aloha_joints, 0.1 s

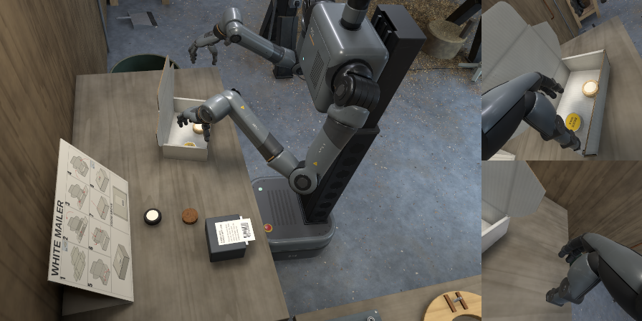R joints -10 13 1 133 4 -87 18, 456 -328 146, 0 0 -100, 97 -25 0, 68, tips 17 4 123, 27 89 125, 6 89 124, -16 89 121. L joints 17 24 -33 117 37 -77 -6, 503 35 121, 0 -1 -100, -58 82 0, 90, tips 17 7 124, 28 -100 125, 6 -100 125, -17 -100 121. Torso joints 709. Base. Camera 560 927 1105, -16 -59 -79, -99 13 10
[0.299, 0.424, -0.569, 2.039, 0.643, -1.345, -0.101, 0.94, 0.017, 0.007, 0.124, 0.028, -0.100, 0.125, 0.006, -0.100, 0.125, -0.017, -0.100, 0.121, -0.167, 0.232, 0.015, 2.315, 0.063, -1.525, 0.316, 0.71, 0.017, 0.004, 0.123, 0.027, 0.089, 0.125, 0.006, 0.089, 0.124, -0.016, 0.089, 0.121, 0.709, 0.000, 0.000, 0.000]

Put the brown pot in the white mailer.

[0.202, 0.463, -0.491, 2.086, 0.547, -1.334, 0.018, 0.94, 0.017, 0.006, 0.124, 0.029, -0.100, 0.125, 0.006, -0.101, 0.124, -0.018, -0.100, 0.121, -0.167, 0.232, 0.014, 2.316, 0.061, -1.525, 0.317, 0.71, 0.017, 0.005, 0.123, 0.027, 0.088, 0.125, 0.006, 0.088, 0.124, -0.016, 0.089, 0.121, 0.709, 0.000, 0.000, 0.000]
